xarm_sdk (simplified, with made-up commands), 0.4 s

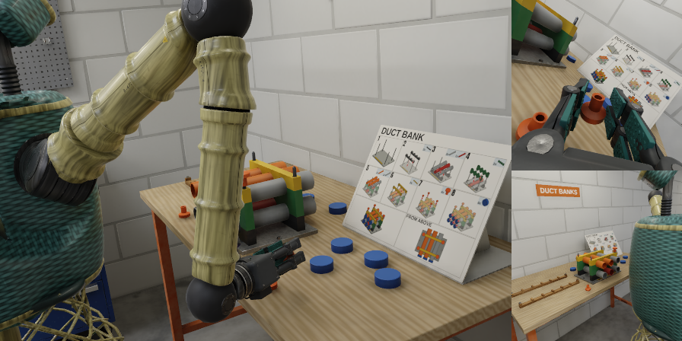R 391 -577 93, 97 25 -6, 25 -92 30, 36. Base. Camera -203 -1313 526, 57 78 -25, 79 -61 -10
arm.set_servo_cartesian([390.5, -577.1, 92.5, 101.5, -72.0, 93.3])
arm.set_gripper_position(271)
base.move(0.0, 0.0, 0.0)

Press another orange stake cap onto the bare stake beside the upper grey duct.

arm.set_servo_cartesian([436.9, -536.6, 138.2, 84.4, -44.2, 123.3])
arm.set_gripper_position(204)
base.move(0.1, 0.0, 0.0)
